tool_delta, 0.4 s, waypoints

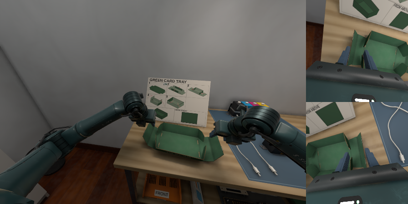R 291 350 324, 4 86 52, 96 11 -25, 48. L -22 350 410, 23 86 46, 96 -11 -27, 41. Base. Camera 463, 0 48 88, 100 0 0

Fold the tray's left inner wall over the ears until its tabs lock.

R505489496510494467553 L502477491504500502500 B500500500
